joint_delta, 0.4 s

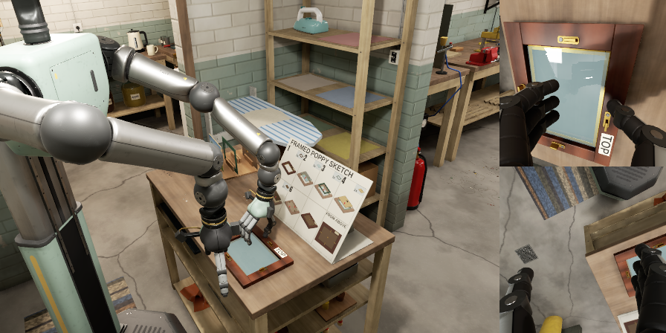R joints 97 31 -125 97 -58 3 43, 525 -196 200, -1 0 -100, -36 93 0, 126, tips 0 -75 145, 23 74 147, 0 74 147, -23 74 147. L joints 68 8 -113 38 -61 20 -15, 563 119 48, -21 -17 -96, 74 62 -27, 62, tips 0 41 145, 23 -38 146, 0 -38 146, -23 -39 147. Torso joints 904. Base. Camera 751 -869 878, -17 86 -48, 99 16 -5

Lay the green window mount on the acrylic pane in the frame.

R500500500501500500501500 L531566538616475455526479t500488500i500512500m500512500r500512500 B500500500
